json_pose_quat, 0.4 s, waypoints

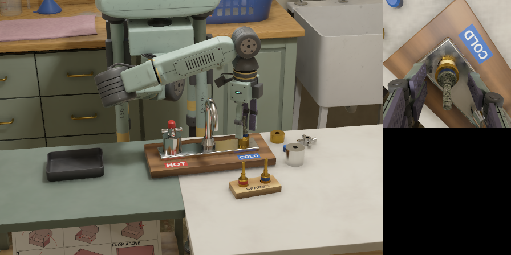R 567 194 86, 0 0 -100, 82 -57 0, 52. Camera 2087 -123 838, -89 10 -44, 12 99 -2
{"arm": {"position": [0.567, 0.194, 0.086], "rotation": [0.001, 0.885, 0.465, 0.001], "gripper": 0.052}}

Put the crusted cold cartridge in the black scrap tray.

{"arm": {"position": [0.568, 0.194, 0.085], "gripper": 0.012}}
